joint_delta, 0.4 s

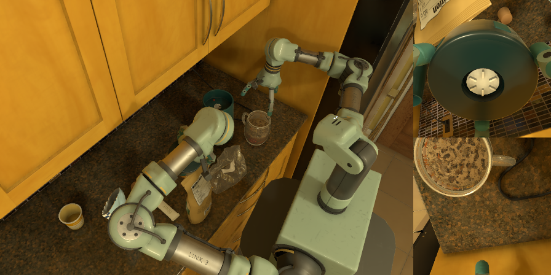R joints 54 89 -46 106 132 -113 103, 367 -515 1098, 7 9 -99, 66 -75 -2, 142, tips 0 -82 146, 71 41 147, -71 41 146. L joints 106 14 -68 116 -139 133 130, 428 -11 1279, 41 -11 -91, 21 98 -2, 97, tips 0 57 147, 48 -28 146, -49 -28 146. Torso joints 471. Base. Camera 106 486 2105, 29 -55 -78, -88 -47 1

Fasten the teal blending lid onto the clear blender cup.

R558380501473518383579500t500500500i500500500m499500500 L500500501500500500500485t499470497i463519490m540522489 B500498456
